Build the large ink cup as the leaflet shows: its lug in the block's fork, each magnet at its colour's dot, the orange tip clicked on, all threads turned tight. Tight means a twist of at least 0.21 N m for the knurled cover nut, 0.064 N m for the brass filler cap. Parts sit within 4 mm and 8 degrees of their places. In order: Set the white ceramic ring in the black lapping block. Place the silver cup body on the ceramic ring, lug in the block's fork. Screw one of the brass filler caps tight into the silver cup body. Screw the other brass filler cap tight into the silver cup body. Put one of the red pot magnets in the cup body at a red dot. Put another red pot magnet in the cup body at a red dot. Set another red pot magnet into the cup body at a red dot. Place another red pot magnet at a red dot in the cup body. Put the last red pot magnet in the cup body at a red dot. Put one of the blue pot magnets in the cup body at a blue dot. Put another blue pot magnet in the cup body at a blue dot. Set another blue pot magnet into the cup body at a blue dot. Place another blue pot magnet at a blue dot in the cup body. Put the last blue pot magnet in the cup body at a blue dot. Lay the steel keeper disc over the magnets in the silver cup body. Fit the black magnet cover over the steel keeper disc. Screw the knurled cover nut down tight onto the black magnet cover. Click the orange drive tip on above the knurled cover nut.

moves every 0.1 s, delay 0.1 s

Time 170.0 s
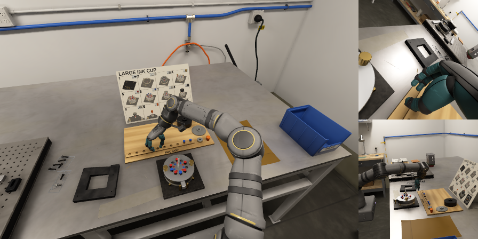C541 R474643375502600496409500459022t513522604i520556605m505557605e545588330

R482516526504523501500
R491515514503513501500
R497511505
hold
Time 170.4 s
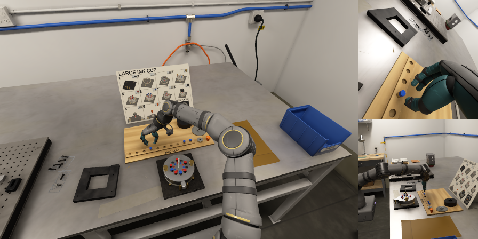C541 R466648387500600499400500496022t513522604i520556605m505557605e540589332

hold
hold
hold
R501502498
R501505496
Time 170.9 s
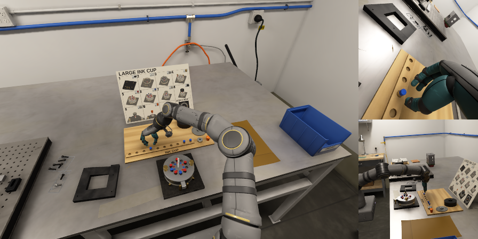C541 R465651388500600500400500499022t513522604i520556605m505557605e540589332

R501509494
R501511493t500502500i500497500m500498500
R501511494t500504500i500495500m500495500
R501509497i500495500
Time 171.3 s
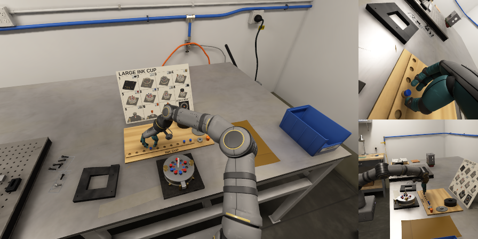C541 R465653386500600500400500499021t513522604i520556605m505557605e542589332

R501506499t500504500i500495500m500495500
Ri500495500m500495500
Rt500503500i500494500m500495500
Rt500503500i500494500m500495500
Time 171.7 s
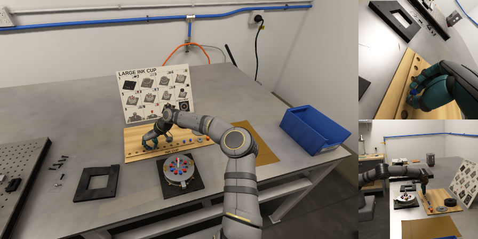C541 R465656385500600500400500499011t513527604i520549606m505551605e542590332

Rt500503500i500494499m500495500
Rt500501499i499498499m500499499
Rt500506498i499498498m500498498
Rt501508498i499498499m499497498
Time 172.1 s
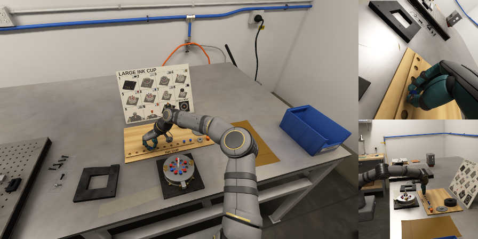C541 R465656385500600500400500499006t513527604i521545606m506547606e542590332

hold
R500498500i499496499
R500494500t500506498m500495498
R501487499500501500500
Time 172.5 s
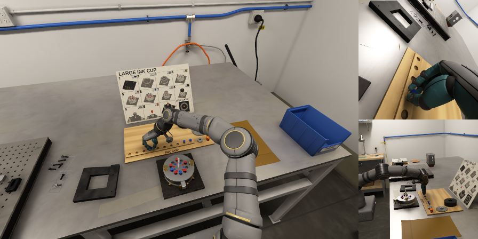C541 R465656385500600500400500499004t513530604i520545605m505548605e542590332

R504475496500505500500
R510466491501511500500
R520468482502522500500
R529477472502533499500
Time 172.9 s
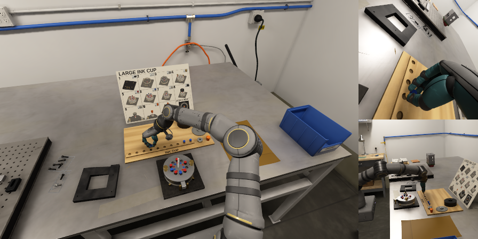C541 R466649384500600501400500504004t513529604i520545605m505547605e544584329

R536487465502540499500
R538493463502543499500
R538496463502543499500
R537497466502542498500
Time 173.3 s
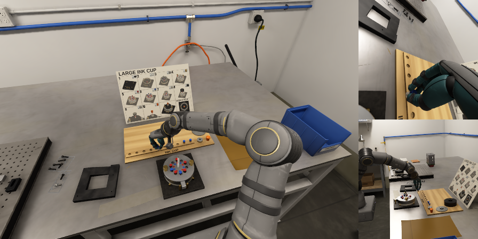C541 R476642375501600504409500541004t513529604i520545605m505547605e548562309

R529499474501532498500
R519501483500521498500
R512499490500513499500
R509499493500510499500e485496481
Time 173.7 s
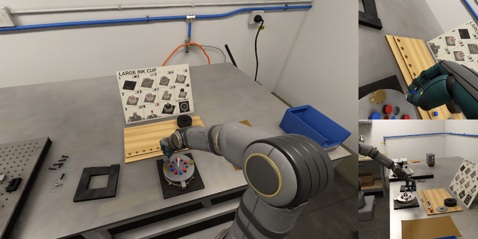C541 R488641364505600505438499578004t513529604i520545605m505547605e536550287

R509500492499509499500e491498485
R508501492499509499500
R507504494500507499500
R505508496500505499500
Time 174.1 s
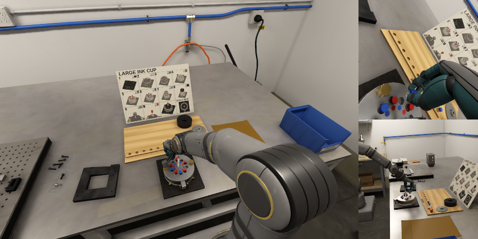C541 R491641361506600504448500585004t513529604i520545605m505547605e532549281

R503509498
hold
hold
hold
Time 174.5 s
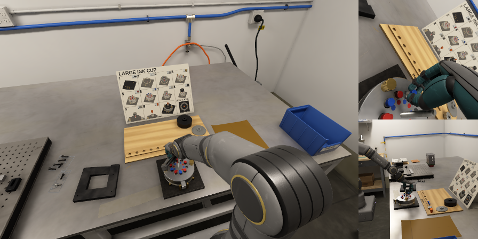C541 R492643360507600504452500588004t513529604i520545605m505547605e530549280

hold
R499502501
R499505501
R499506502
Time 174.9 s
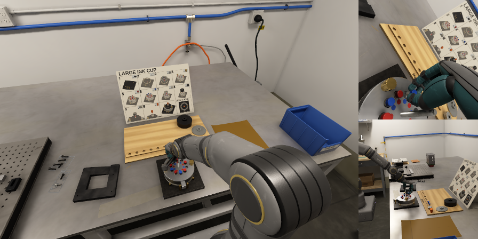C541 R493644360507600503452500588004t513529604i520545605m505547605e529549280

R500507502
R501507502
R501507501t499505498i499498499m500497498
Rt500502500i500499500m500499500
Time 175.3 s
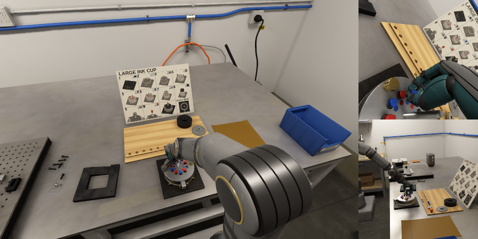C541 R492646360507600504452500588004t513529604i520545605m505547605e524549280

Rt500499500i500501500m500501500
Rt500499500i500501500m500501500
Rt500498500i500502500m500502500
Rt500498500i500503500m500503500
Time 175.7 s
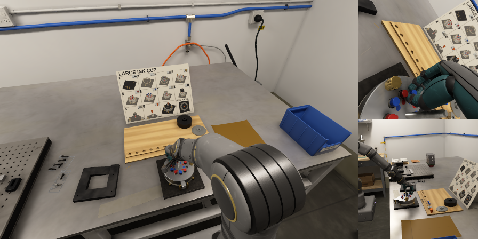C541 R492647360507600504452500588007t513528604i520546605m505548605e523549281

Rt500497500i500504500m500503500
Ri500506500m500504500
Rt500499500i500505500
hold
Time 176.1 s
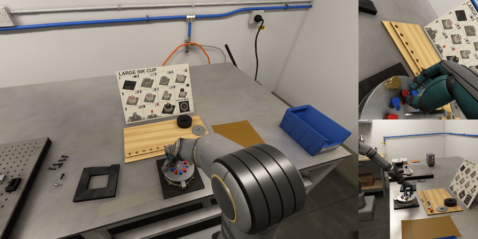C541 R492647360507600504452500588013t513525604i520550605m505552605e523549281

hold
hold
R500495501
R500489501
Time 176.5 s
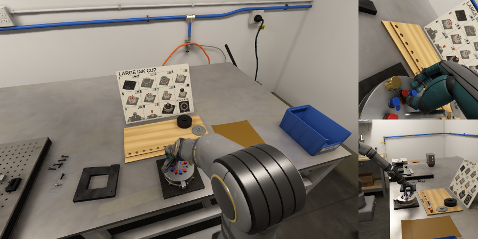C541 R492647360507600503452500588016t513525604i520553605m505554605e523549281

R498487504t500497500i500503500m500503500
R493490509501501500500e490500498
R488493513501502500500e475502500
R484495515e471504502
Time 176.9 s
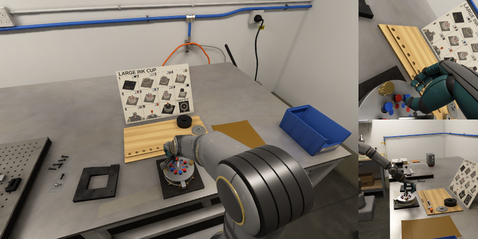C541 R491644362507600504452500588021t513522604i520556605m505556605e525549280

R484495515500501500500
R493498523499506501500
R509502540499517502500
R528507554499527504500
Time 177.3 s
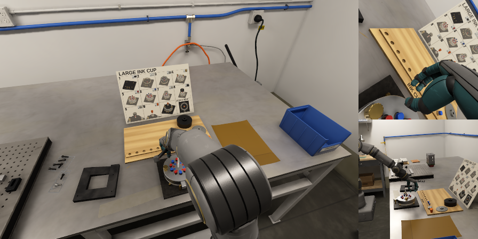C541 R487642368507600503457500590022t513522604i520556605m505557605e515551281

R542511560499533505500
R548512557500533505500
R547511551500531504500
R538511540501525503500
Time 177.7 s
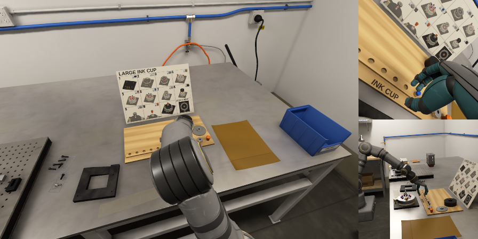C541 R500646388502600500493501600022t513522604i520556605m505557605e501559292

R524513525501516502500
R512512512
R505508504
hold
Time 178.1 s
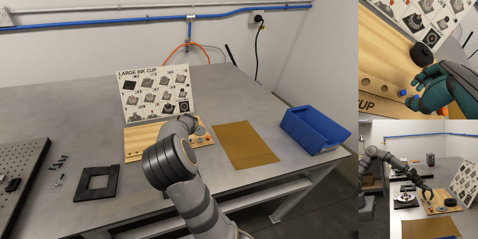C541 R508650396500600500511500599022t513522604i520556605m505557605e496566302

hold
hold
R498502501
R496505501
R494509501
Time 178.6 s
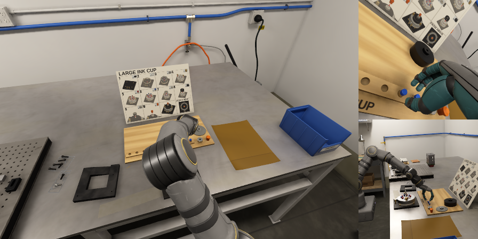C541 R508651396500600500511500599022t513522604i520556605m505557605e496567302

R494511501t500502501i500497500m500497500
R496511501t500504501i500495500m500495500
R498509500t500505500i500494500m500494500
R500506500t500506500i500494500m500494500
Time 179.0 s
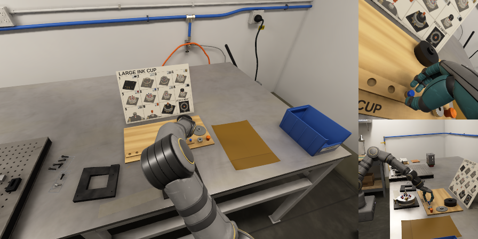C541 R506655397500600500511500599016t513524605i521553606m505553606e495568303

Rt500506500i499494500m500494500
Rt500505500i499494500m500494500
Rt500502500i500494500m500498500
Rt500504499i500498499m500498499
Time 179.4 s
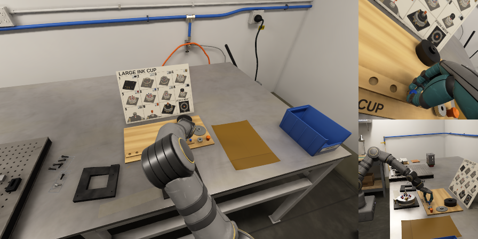C541 R505656397500600500511500599006t513529605i520547606m505548606e495569304

Rt500509497i499497498m500496497
Rt501511496m500495497
Rt501508497
Rt500507498
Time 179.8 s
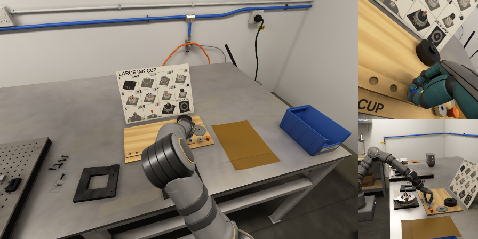C541 R505656397500600500511500599004t513530604i520546605m506548606e495569304

R500499500
R500494500
R500488500500501500500
R500476496500503500500
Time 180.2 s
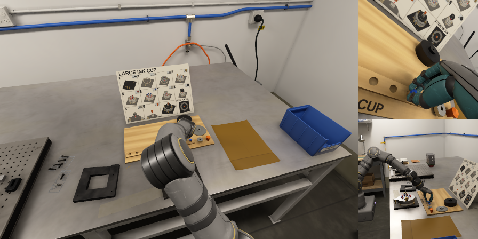C541 R505655397500600500511500599004t513530605i520546605m506548605e495569304

R499468489500506499500
R497470471499516498500
R494478453498526497500t500508497m499495498
R492485440498533496500
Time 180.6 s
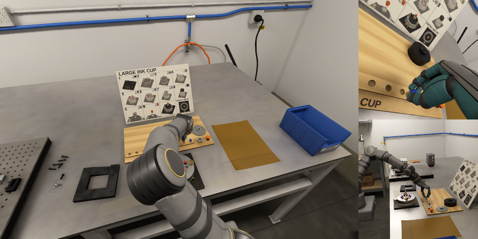C541 R505646390501600499523501597004t513530605i520546605m506548605e490568296

R492488436498535495500
R493490441499533495500
R495494450498529496500
R497502468498519497500
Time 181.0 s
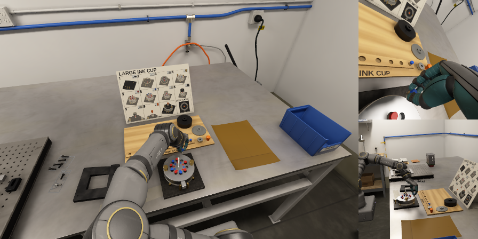C541 R502642369505600497559500581004t513530604i520546605m505548606e475579274

R499508484
R501508495499504499500
R501505499
hold
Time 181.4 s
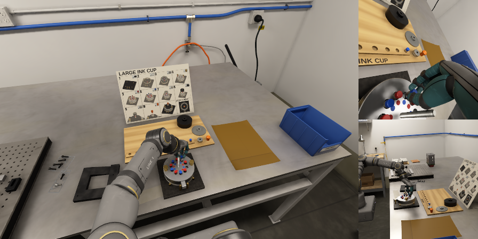C541 R502643363506600495569500573004t513530604i520546605m505548606e471585268

hold
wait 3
R501502501
R501505502
R501507502
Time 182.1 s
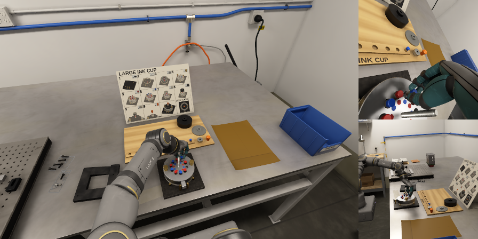C541 R502644363506600495569500573004t513530604i520546605m505548606e471586268

R501507501
R501506501t499507498i499496499
R501506500t499506498i499497499m500496498
Rt500502500i500499500m500499500
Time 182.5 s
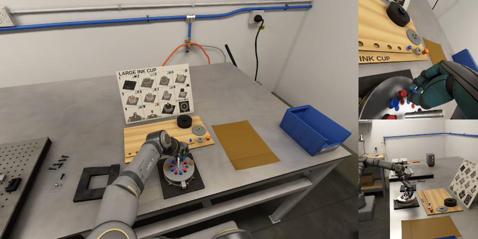C541 R502646363506600494569500572004t513530604i520546605m505548606e471586269

Rt501500500i500501500m500501500
R501500501t500499500i500502500m500501500
R501500501t500498500i500502500m500502500
Rt500498500i500503500m500503500
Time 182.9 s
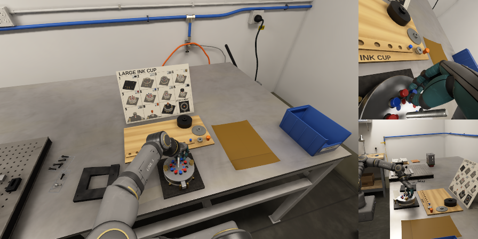C541 R502647363506600495569500572007t513529605i520548606m505549606e471587269

Rt500496500i500504500m500504500
Rt500498500i500505500
hold
hold
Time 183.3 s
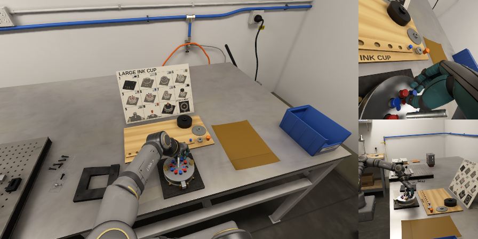C541 R502647363506600494569500573014t513526605i520552606m505553606e471587269

Rt500499500
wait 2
R501495501
R502489502t500498500i500502500m500502500
R504481509500504501500t500497500i500503500m500503500
R508479520501509501500
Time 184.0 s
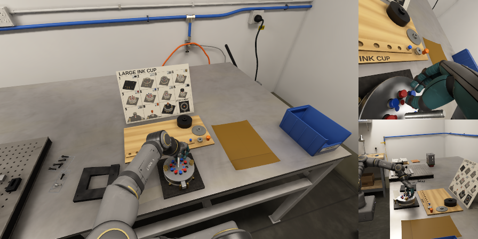C541 R502646363506600494569500572017t513525605i520554606m505554606e471586269

R514488537502517502500
R520502551503523502500
R523512559503528502500e508520574
R524516561504529502500e518517575
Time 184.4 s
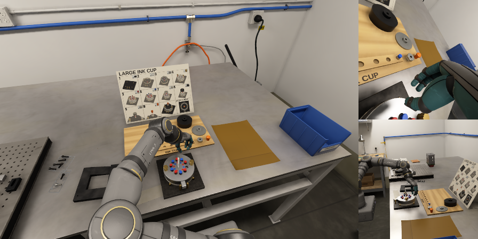C541 R505641374504600495580500560022t513522605i520556606m505556606e471588282

R522516555504526502500e525514568
R519515546504521502500e527511555
R513514529503514501500e520508535
R507513514e511504517
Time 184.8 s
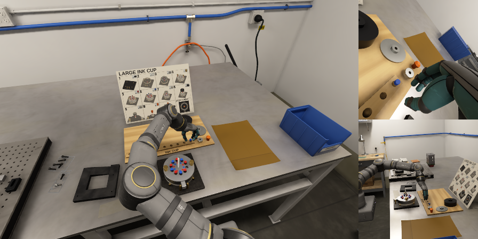C541 R513647393501600498595500531022t513522605i520556606m505556606e478594306

R502509504
hold
hold
hold
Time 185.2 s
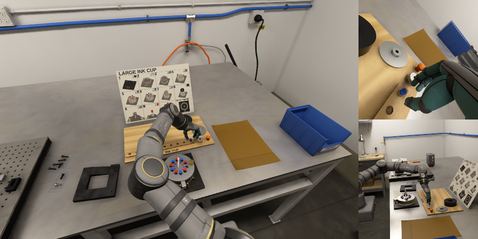C541 R514650397500600500597500525022t513522605i520556606m505556606e480595310

R500502502
R500505505
R500509507
R500512507t500504500i500496500m500496500
R499511505t500506500i500494500m500494500
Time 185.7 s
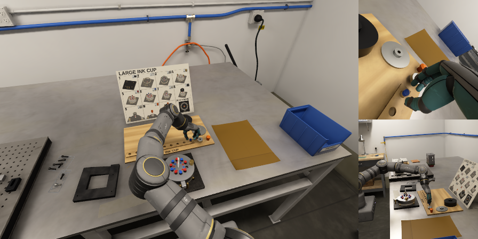C541 R514652398500600500597500525022t513522605i520556606m505556606e481596311

R500509503t500506500i500494500m500494500e502502504
Rt500505500i500493500m500493499e502498502
R501502500t500505500i500493500m500493499
Rt500505500i500493500m500494500
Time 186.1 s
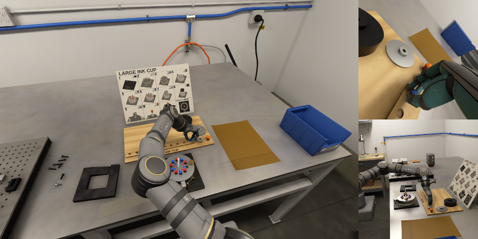C541 R514655400500600500597500525011t513528605i520551606m505551606e482597313

Rt500503499i499498499m500499499
Rt500507498i499497498m500497498
Rt500508497i499497497m500497497
Rt500506497i500499498m500497498
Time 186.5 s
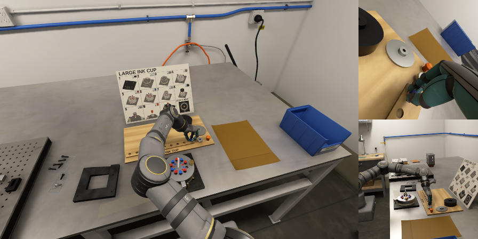C541 R514656399500600500597500525005t513529605i520545606m505548606e482597313

Rt500506498
hold
hold
R501495501
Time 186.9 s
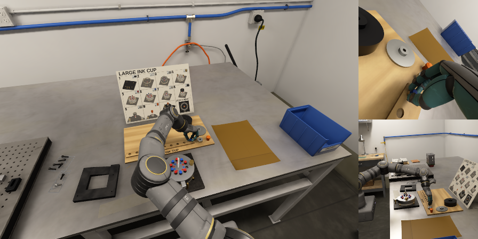C541 R514656399500600500597500525005t513530604i520546605m505548605e482597313

R500489499500501500500
R499480491500505500500
R497475480500511500500
R496475463500520500500
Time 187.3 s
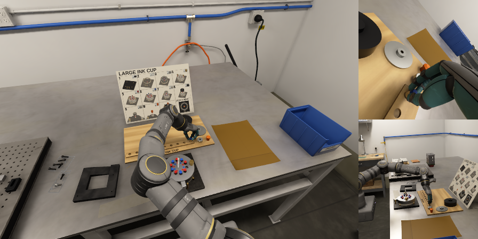C541 R513653399500600500597500524005t513530604i520546605m505548605e481596312

R493477449500528500500
R492479439499533500500t501506498m500496498
R491479435499535500500t501507498m500495498
R491480434499536500500t501508498i499497499
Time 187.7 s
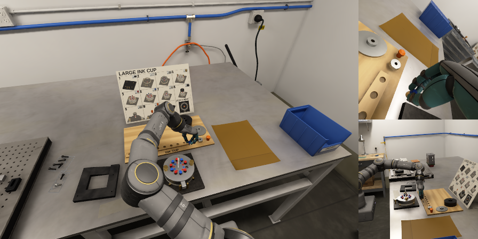C541 R511644383500600501600500495004t513530604i520546605m506548605e477592303

R491483436499535500500m499495498
R493494446499530500500
R495507459499523500500
R498515475498514500500e497500491
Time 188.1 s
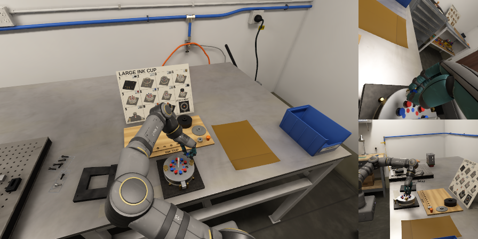C541 R508639361500600501590501456004t514530604i520546605m505548605e473588292

R499515488e500498497
R500510497t500506498i499497499m500496498
Rt500504498i499498499
hold
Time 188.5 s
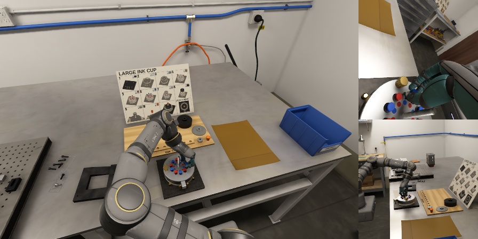C541 R507643355500600500584500445004t513531604i520546605m505548605e473588290

hold
R501500500m500497499
hold
R501502500
